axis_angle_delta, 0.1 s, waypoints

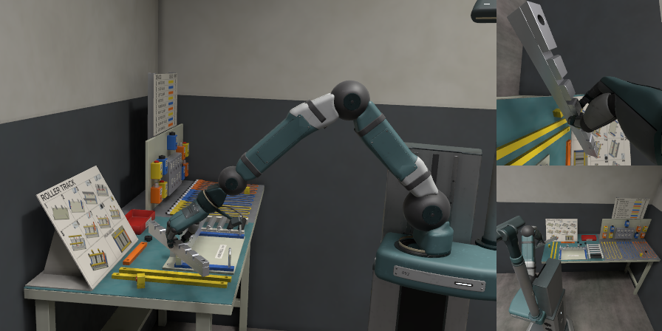R 261 -613 151, -32 -44 -84, 83 -56 -2, 5, tips 15 32 124, 16 59 126, 7 45 62. Base. Camera 1408 58 628, -91 -37 -19, -39 92 4

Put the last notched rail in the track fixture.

position: -5.8 0.8 0.0; rotation: 0.05 0.10 -0.99 4.5; gripper: 0.0; thumb: 0.1 1.9 -0.6; index: 0.4 -1.9 -0.7; middle: 0.0 -0.1 0.1
base: 0.0 0.0 0.0
